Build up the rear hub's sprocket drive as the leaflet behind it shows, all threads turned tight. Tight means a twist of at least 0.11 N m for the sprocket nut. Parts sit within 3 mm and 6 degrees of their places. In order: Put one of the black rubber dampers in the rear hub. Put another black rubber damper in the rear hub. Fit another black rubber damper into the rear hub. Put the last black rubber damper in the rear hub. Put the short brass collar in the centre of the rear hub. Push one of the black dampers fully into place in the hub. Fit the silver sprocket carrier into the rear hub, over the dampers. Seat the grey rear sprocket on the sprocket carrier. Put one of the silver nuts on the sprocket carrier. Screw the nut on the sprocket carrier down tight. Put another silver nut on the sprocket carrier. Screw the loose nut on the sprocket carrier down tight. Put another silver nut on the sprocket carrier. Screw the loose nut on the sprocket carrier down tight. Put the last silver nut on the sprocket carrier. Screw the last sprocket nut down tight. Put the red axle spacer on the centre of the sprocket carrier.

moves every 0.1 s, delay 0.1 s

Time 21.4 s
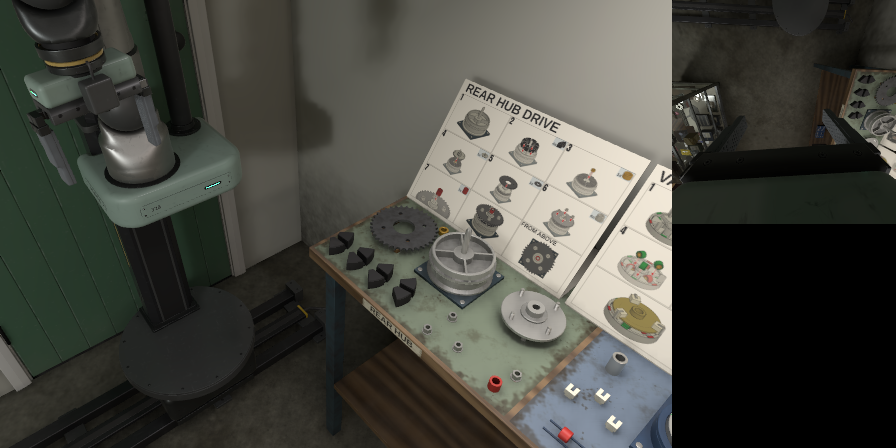C541 R428594390504600501569497573110e396530475

hold
B500504500
B500513500
B500526500
B499538501
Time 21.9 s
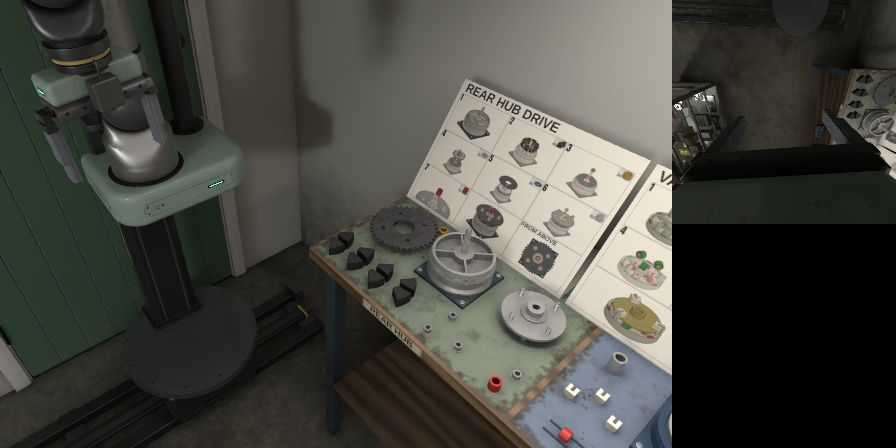C541 R431594392504600501569496573110e398530476

B499548501
B500556500
B500560500
B499562501
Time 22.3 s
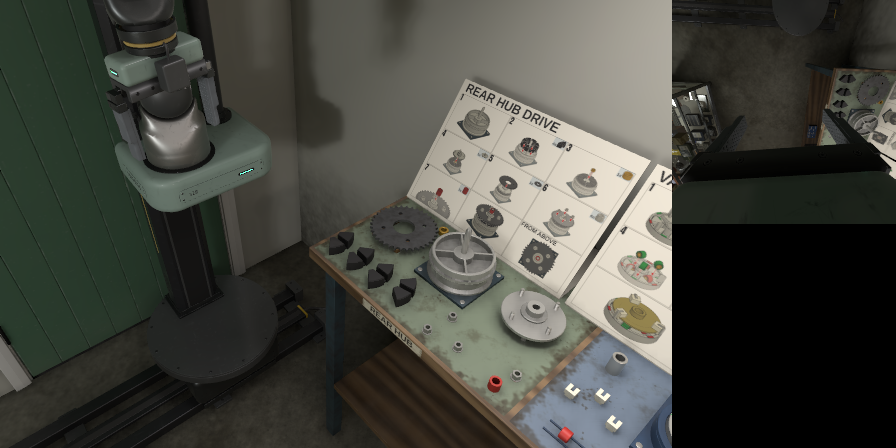C541 R448594406504600501569497573110e413530489

B499560501
B500556501
B499549501
B499540500
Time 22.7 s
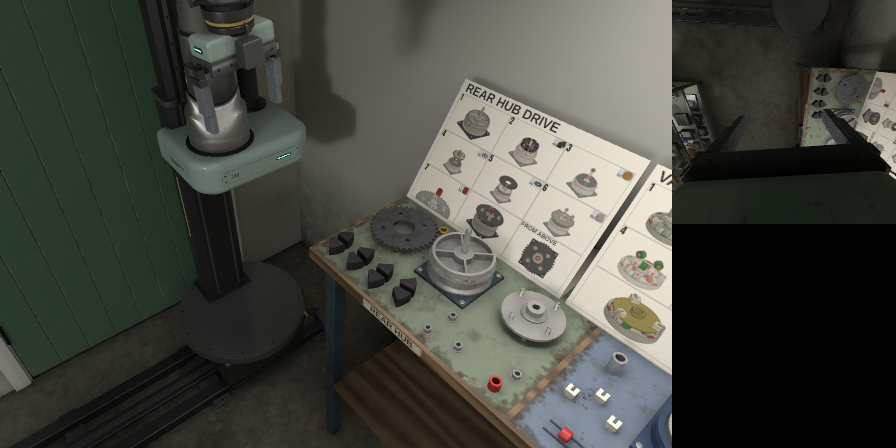C541 R469594423504600501568497573110e434530506

B500529500
B500516500
hold
hold
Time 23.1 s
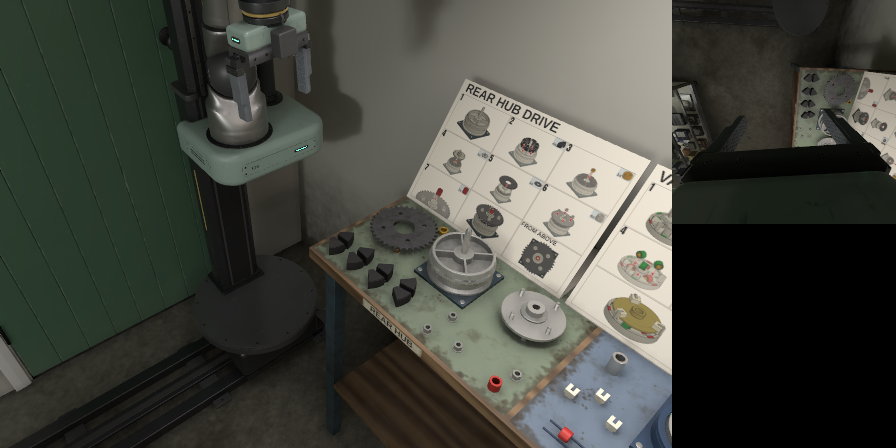C541 R478594430504600500568497573110e445530515

hold
hold
hold
hold
R503503501500495500500
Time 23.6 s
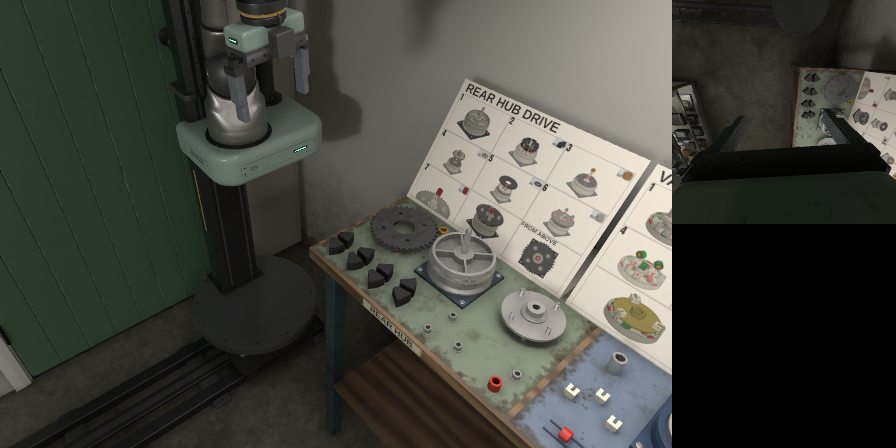C541 R477594430504600501568497573110e444530515

R508508503500488500500
R515515506500479501500
R521520508500470501500
R525525509499463501500
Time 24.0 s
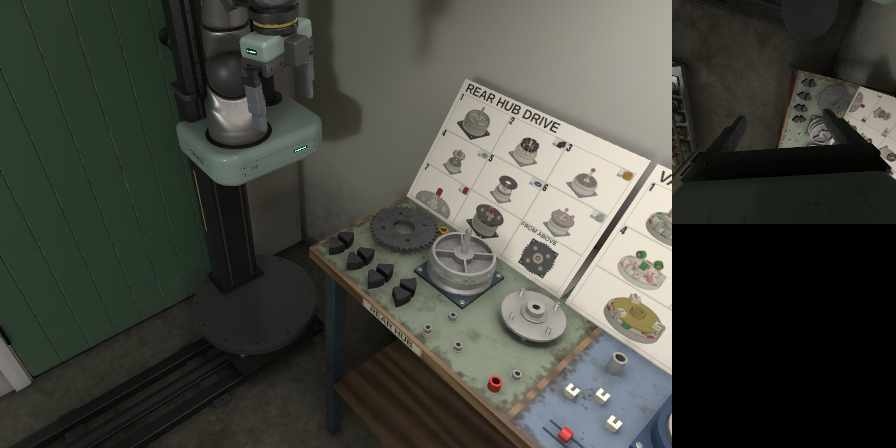C541 R482599432503600502549497587110e445530514

R527527510499459501460
R528528511500458501460
R528528511500458500460
R528527510499459500466
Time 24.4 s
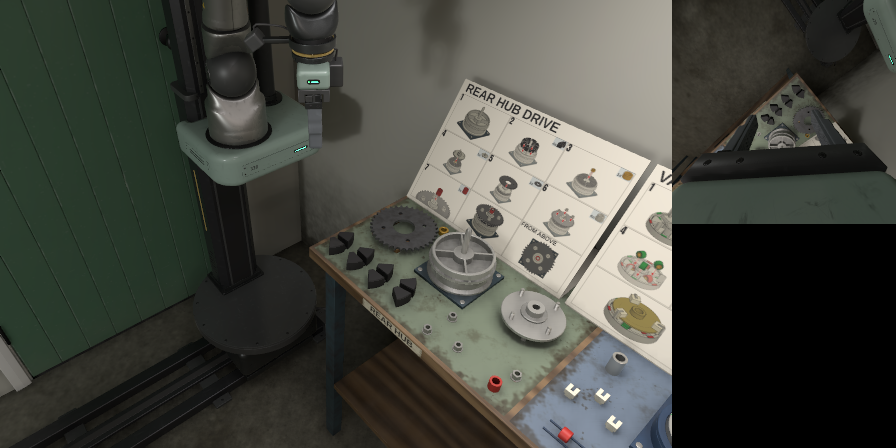C541 R494611436501600502488498599068e448530512

R528527510499459500500
R528528510499458500500
R527527510499459500500
R526525510499462500500
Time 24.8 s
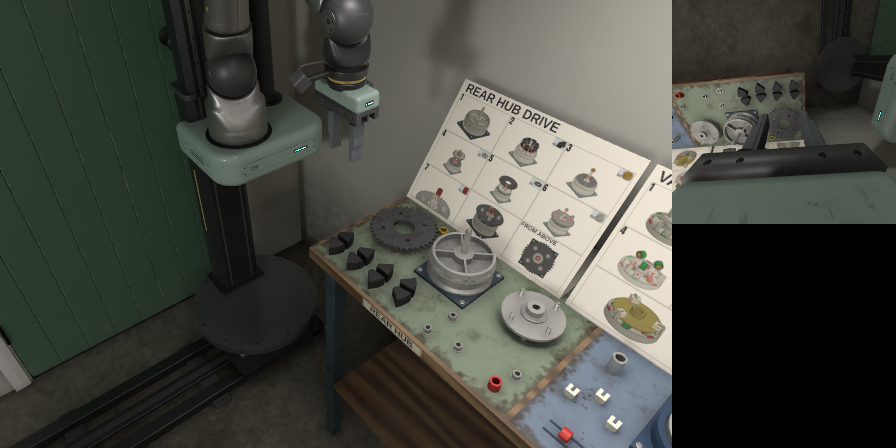C541 R506623441500600501431499572043e452532507

R522522508499468499500
R513519505500480499500
R505515502500492500500
R502508500500498500500
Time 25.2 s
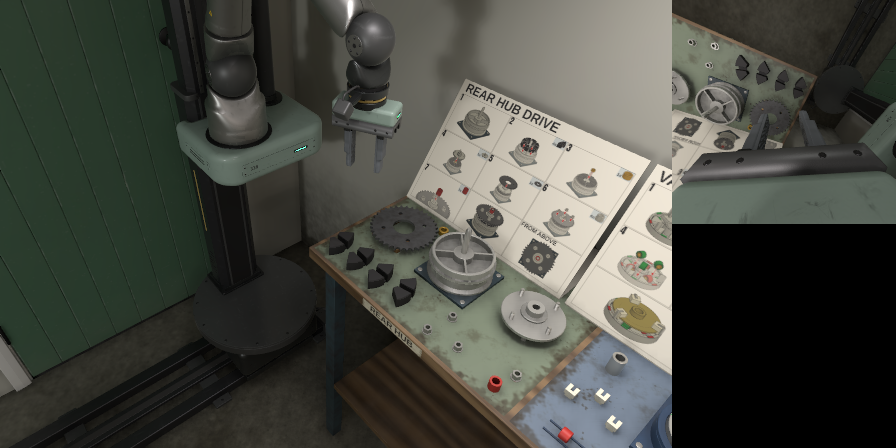C541 R514633444500600500408500539043e456534502

hold
R499500500
hold
R500501500
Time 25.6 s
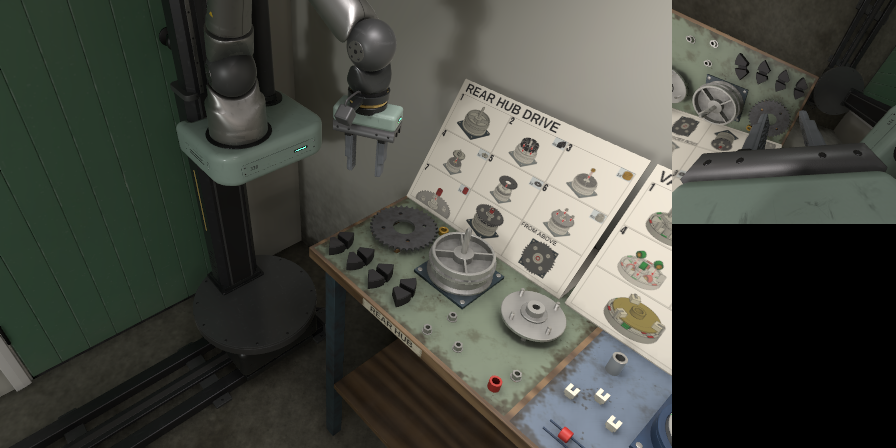C541 R514634444500600500408500538043e457534501

R499505501498500500500
R498512503496499501500
R495523505494499503500
R493535507491500504500
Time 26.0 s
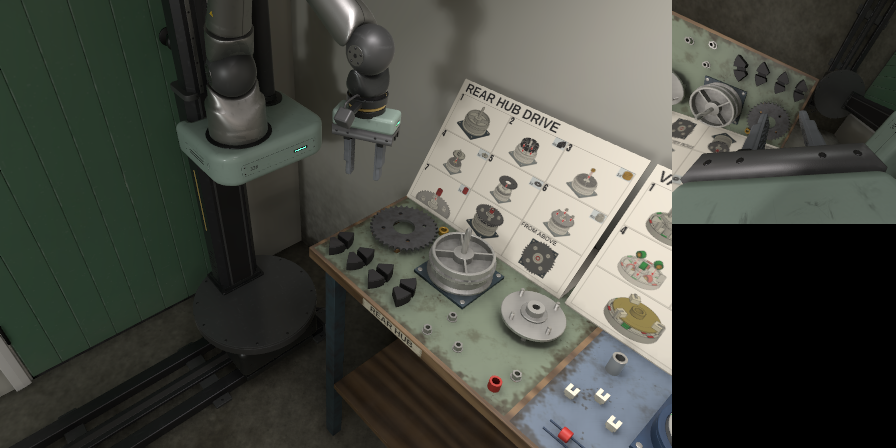C541 R514638445499600496407500538043e457534502

R492543510489500505500
R491547512487500505500
R490549511487500505500e523508495
R491547512487499505500e530511495
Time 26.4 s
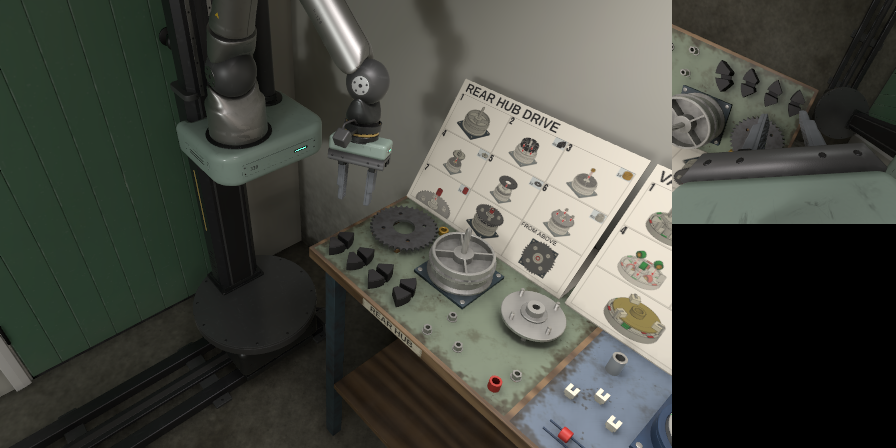C541 R510658449491597479407500538043e463536501

R492543511488499505500
R493537509490500504500
R495527505494500502500
R498517502
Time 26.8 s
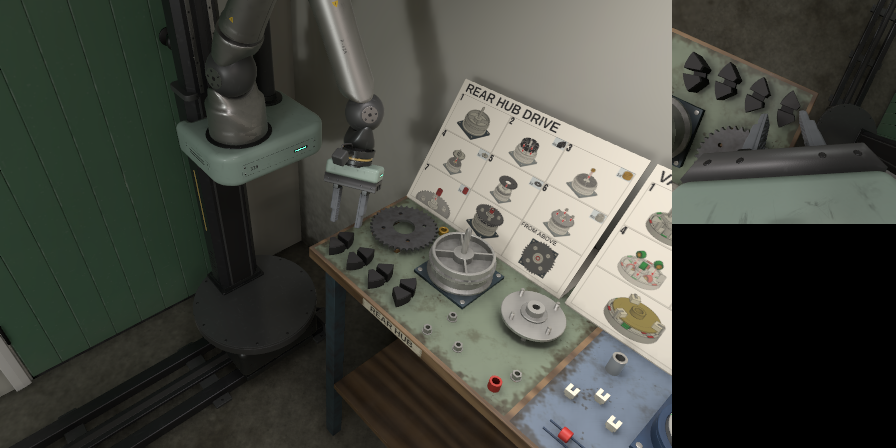C541 R507674453486592464407500537043e478541500

R499507500
R500502499
hold
hold
hold
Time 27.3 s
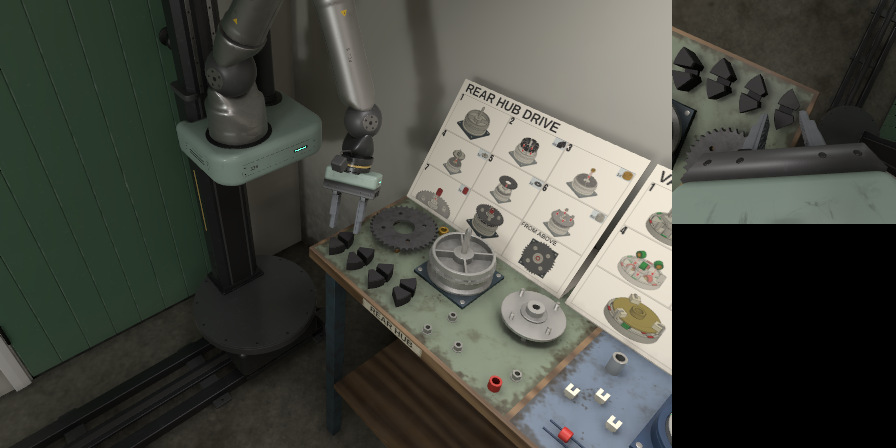C541 R506679454485592462407500537043e483544500

R500504500
R500509499500501500500
R501511499
R501510500
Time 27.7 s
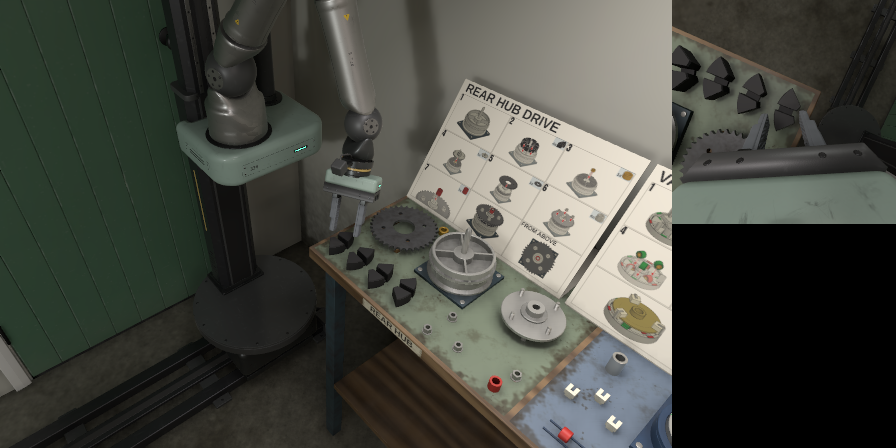C541 R506681453485592463407500538043e485545500

R500506500
hold
hold
R500500500
R500500500500500500484
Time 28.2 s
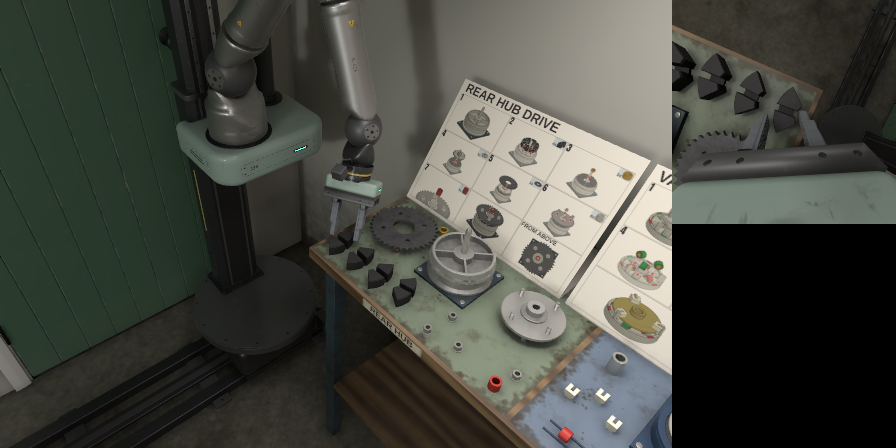C541 R506684453485591463407500538043e487547499

hold
R500500500
hold
R500499500
R500493500
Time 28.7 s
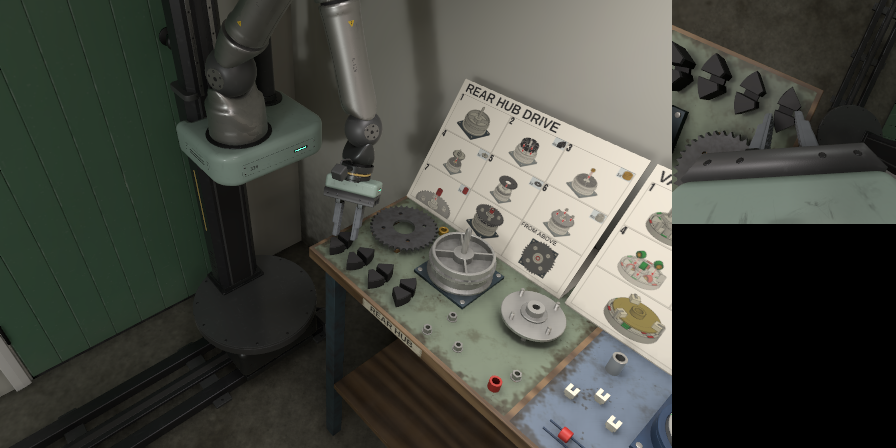C541 R506684453485592463407500538030e487547499

R501485500
R506473498500496500500
R514463496500490500500
R528462493500481500500
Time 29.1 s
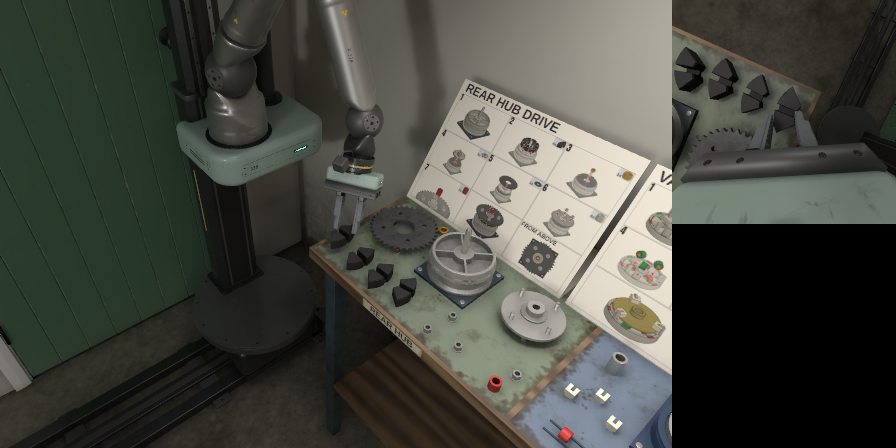C541 R507679453485591462407500537030e481543501

R541467489499472500500
R549471487499467501500
R551472487500466500500
R552474487500465500500
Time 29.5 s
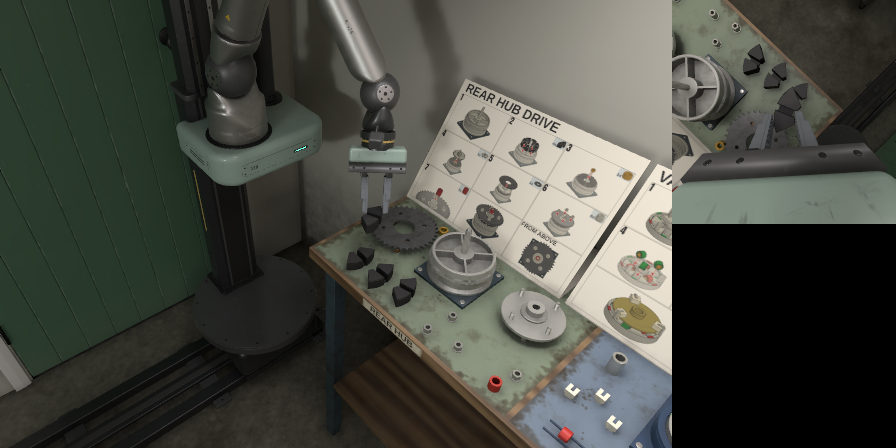C541 R524661449501591459400500497030e473538502

R551474488500465500500
R551474489500464500500e492507474
R551475489500464500500e492511468
R551480489500465500500e497517463
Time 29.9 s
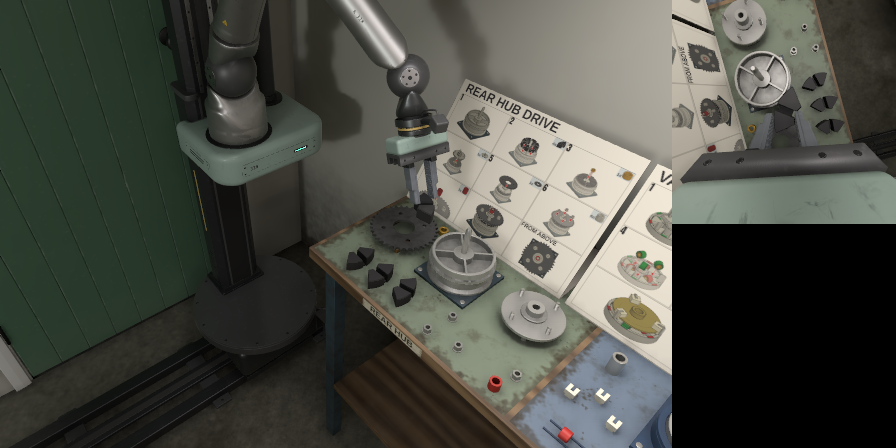C541 R547650444521592466416500446030e470540494

R548488491500466500500e501523459
R537509492500473499500
R524531495499483499500
R512542498499491499500
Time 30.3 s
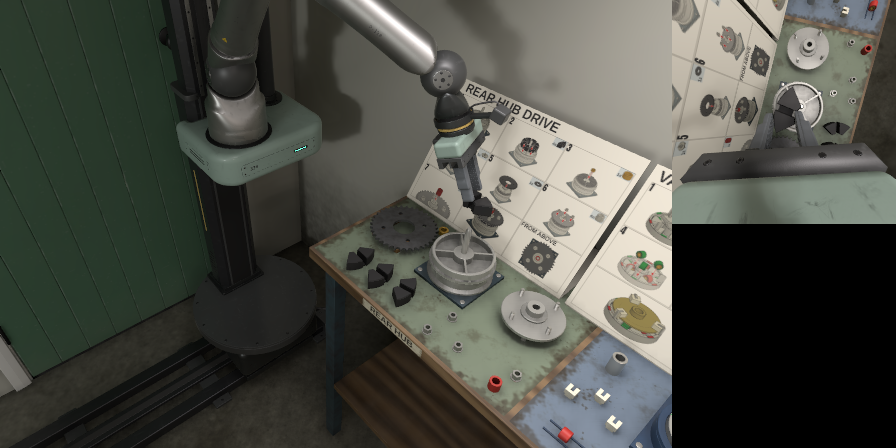C541 R567646440535592481450500413030e471550477

R503543500
R499533500500500500500
R499521501
R499509501
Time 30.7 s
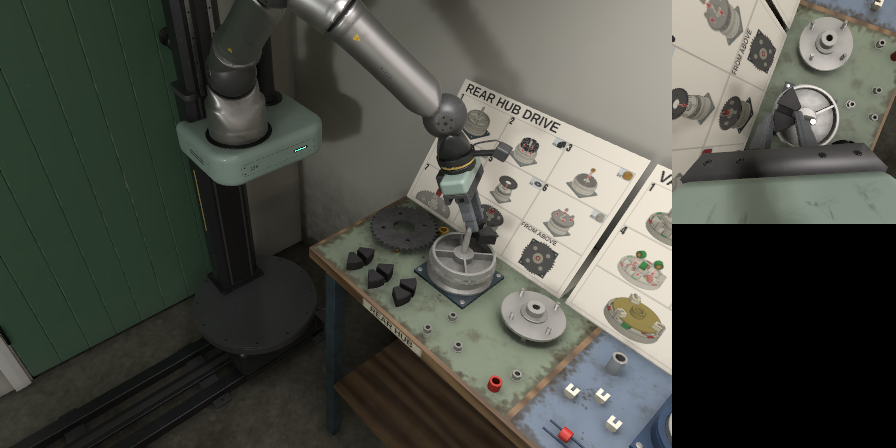C541 R570663439537591483457500410030e477558471

hold
R500500500
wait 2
R500503500
R500507500
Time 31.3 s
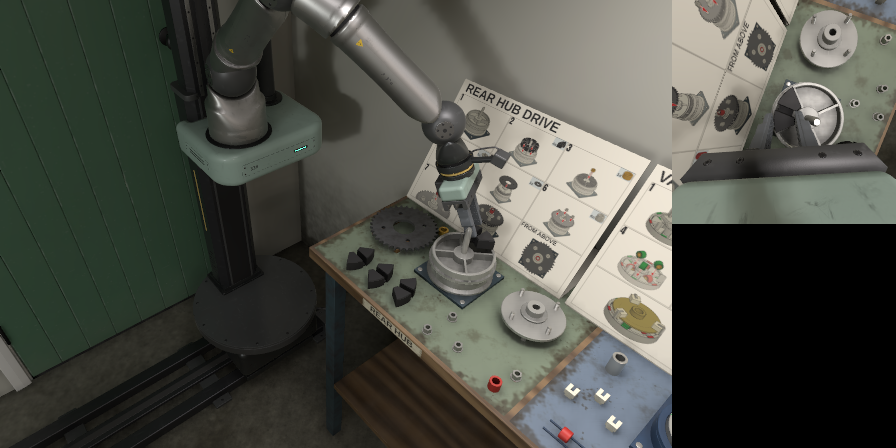C541 R570665439537591483457500410030e478558471

R500509500
R500510500
R500509500
R500508500
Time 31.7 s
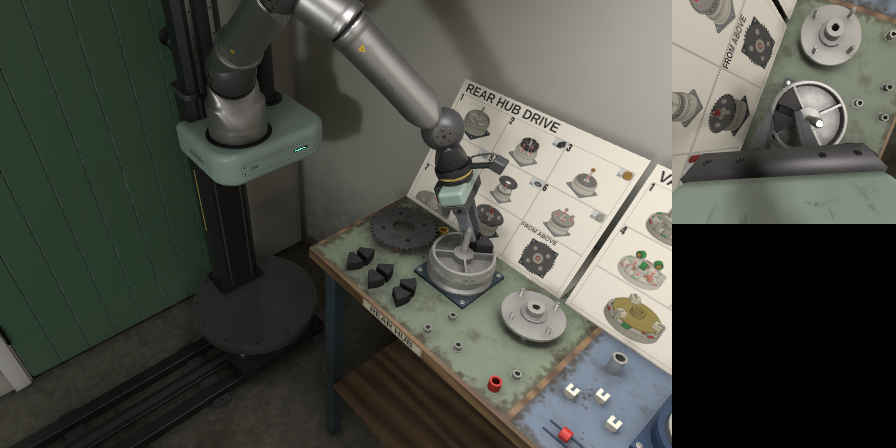C541 R570669439536592483457500410030e480560471

R500505500
hold
hold
R501502500500499500510
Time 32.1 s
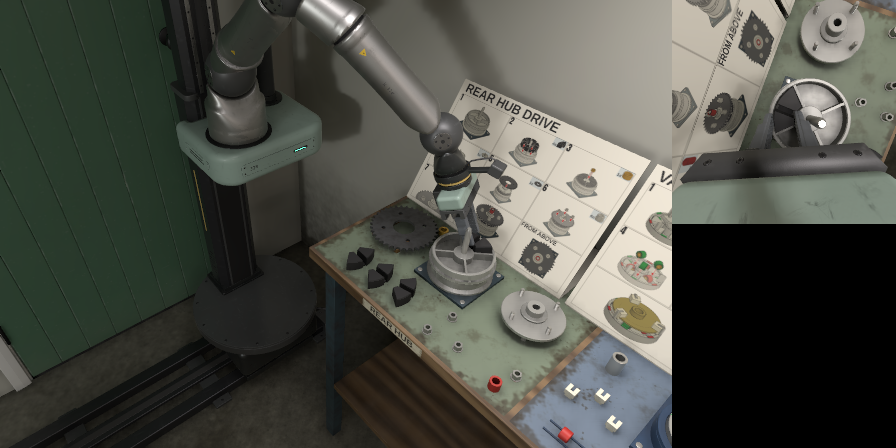C541 R570671439537591483457500410030e481561471

R501502500500499500504
hold
hold
hold
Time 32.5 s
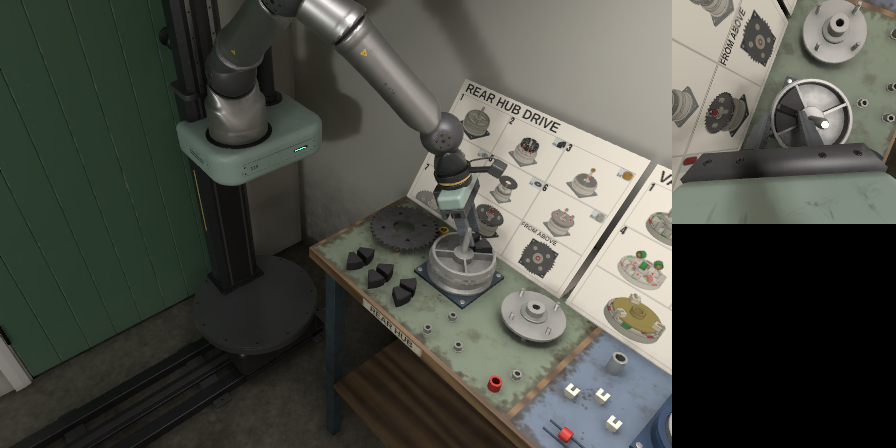C541 R570671440537591483458500409040e481561471

hold
R501500499
R500493500
R500484500
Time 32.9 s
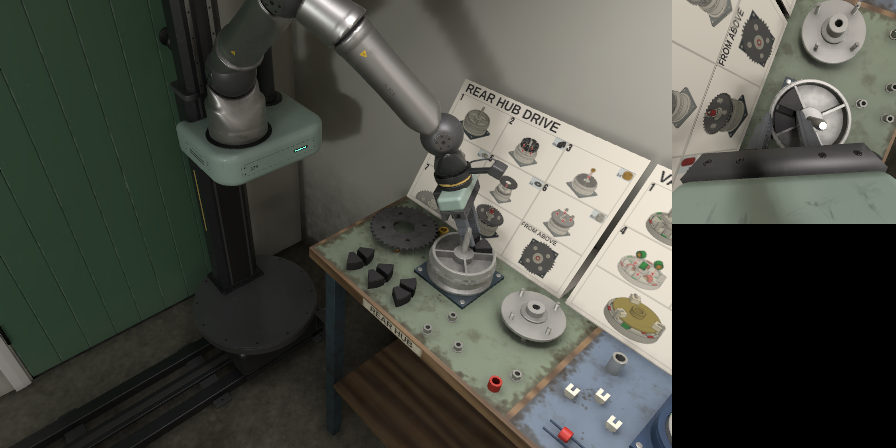C541 R570671439537591483458500409034e481561470

R500468500
R499456500e480485505
R493452500500498500500
R485458500500496500509
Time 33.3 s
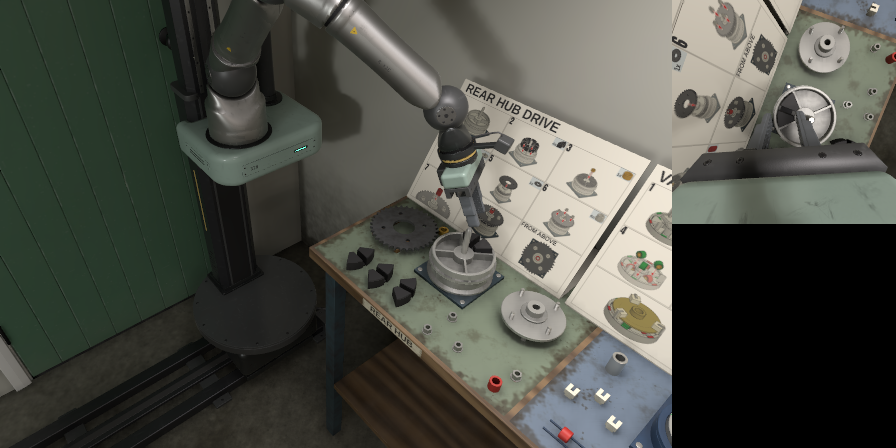C541 R569655439537591483458500409034e475556472

R471480500500491500500
R458504499500487500500
R452521498500485500500
R450528499500485500500
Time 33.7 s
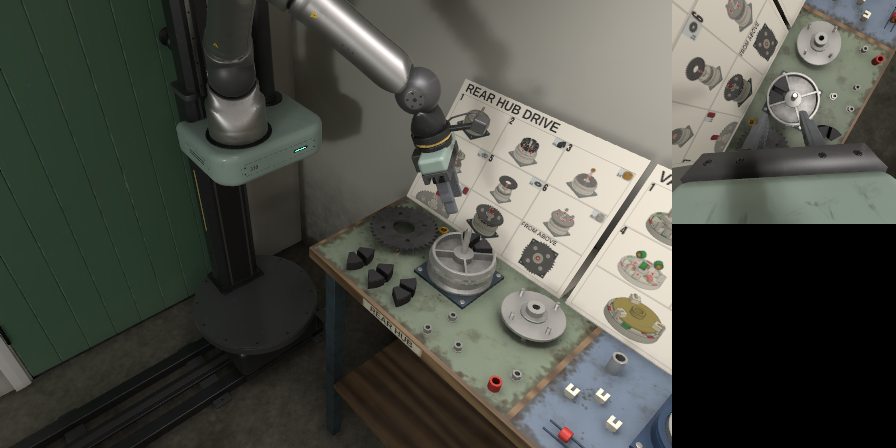C541 R555650439539591488472500404043e460550472

R450531499500485500500
R450531499500484500500e455517477
R450530500501484500500e453521477
R450530499501485500500e454522480
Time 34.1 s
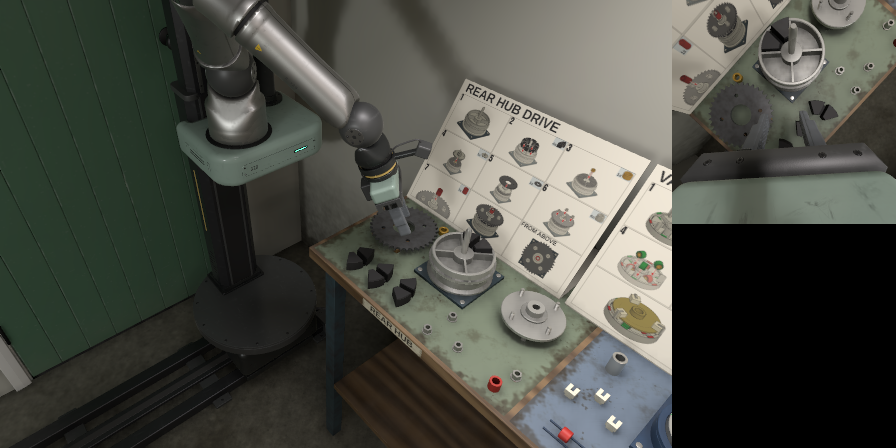C541 R533663438541591498496499400043e442554464

R453529499500486500500
R459526499500488500500
R474521500500492500500
R489517500500496500500
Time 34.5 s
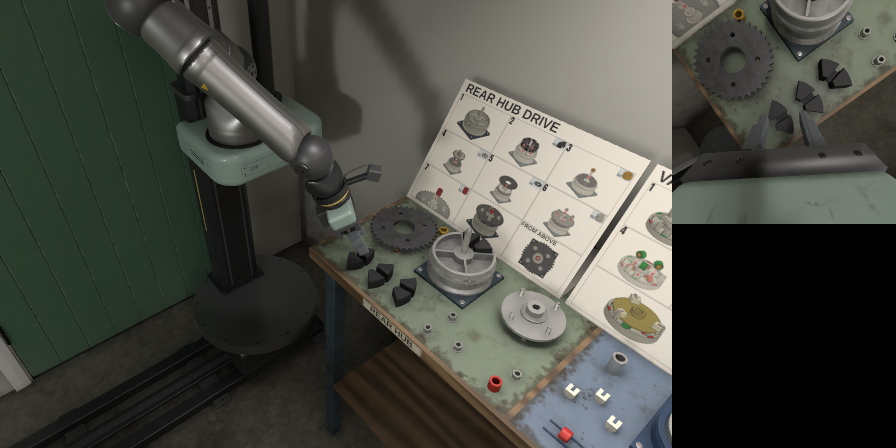C541 R513675438541591506516500401043e423564457

R497510500
hold
hold
hold
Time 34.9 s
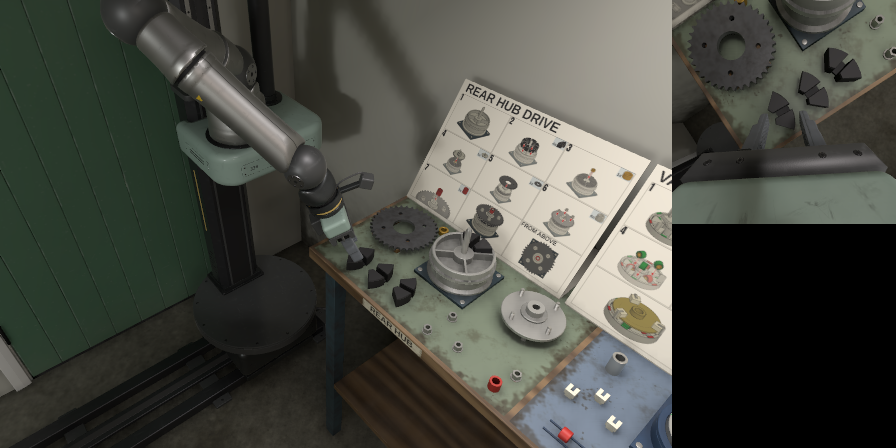C541 R512679438541591507518500402043e421567455

hold
hold
R500505499
R500510499
R501512499
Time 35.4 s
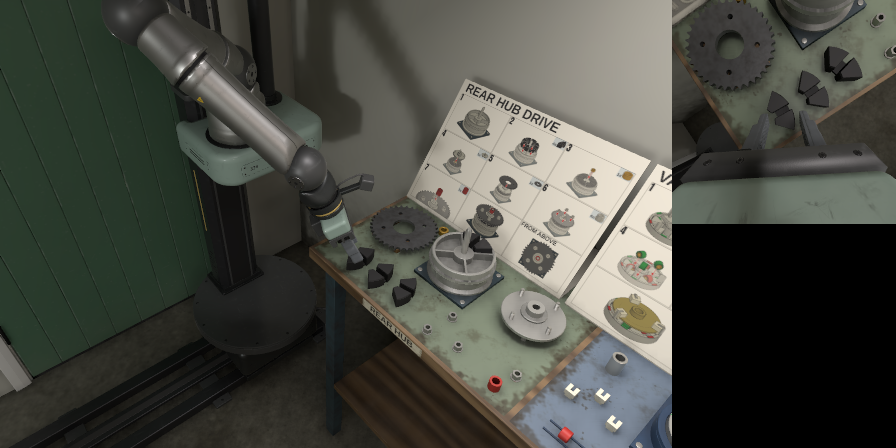C541 R512680438541591507518500402043e422567454

R501510500500501500500
R500506500
hold
hold
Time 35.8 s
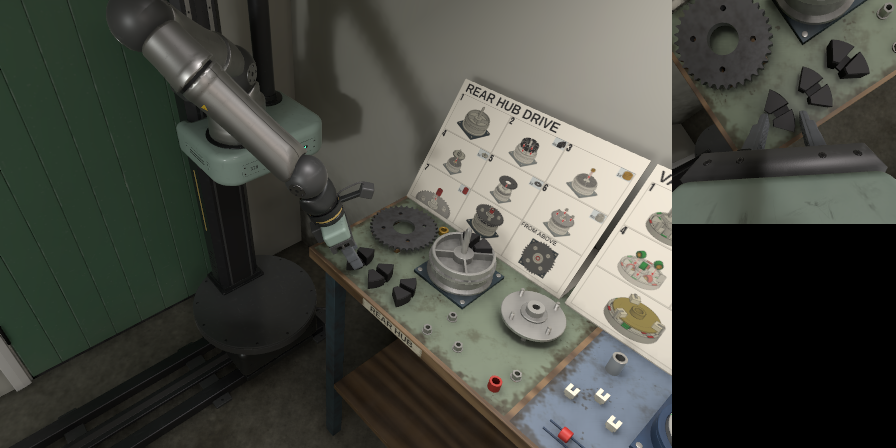C541 R512684438541591507517500402043e424569453

hold
R500500500500500500484
hold
hold
hold
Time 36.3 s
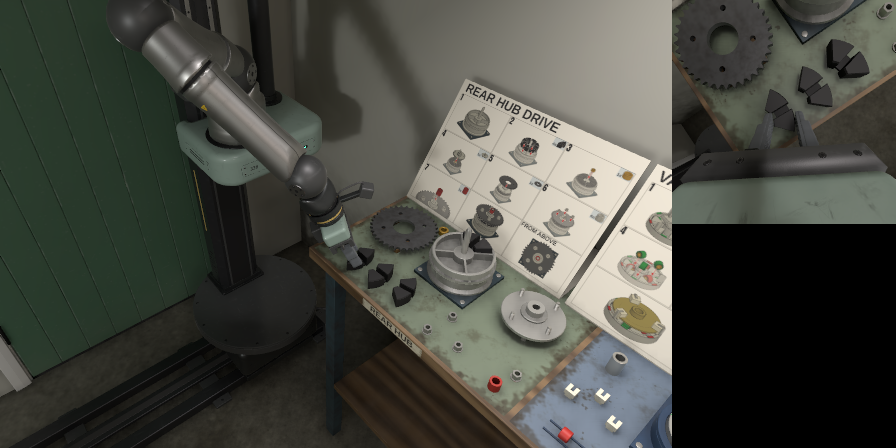C541 R512684438541591507517500402031e424569453

R500496500
R501488500
R506476499500505500500
R515464496500514500500
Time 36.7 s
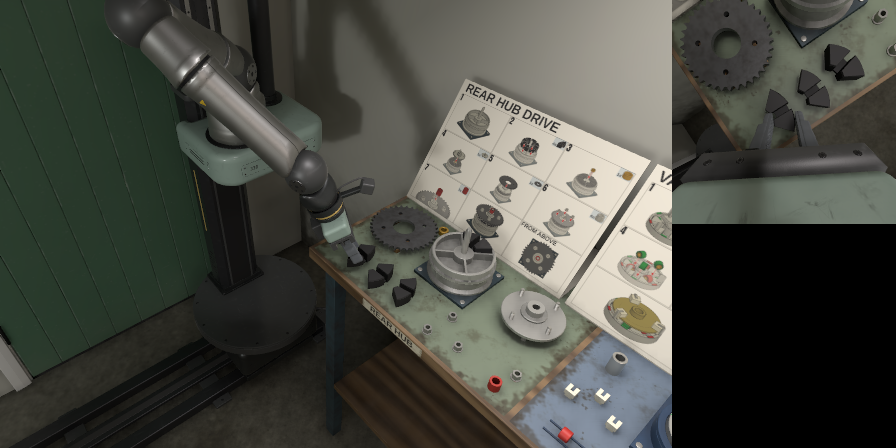C541 R512680438541591507516500401031e423568454

R526466494500523500500
R534478492500531500500
R538486490500536500500e563471530
R538488490500537500500e560480529
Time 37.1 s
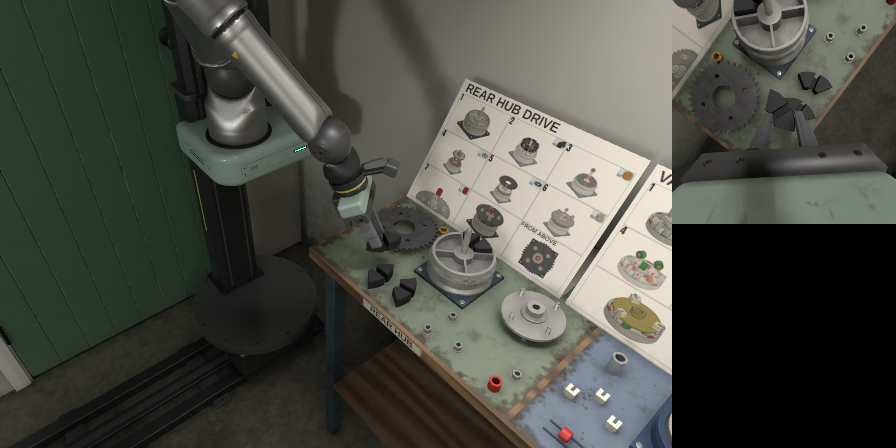C541 R525668435540591491477500403031e437553465

R536489490500536500500e556487527
R536489491500536500500e553493526
R536489491499537500500e551499524
R536490492499537500500e549505521
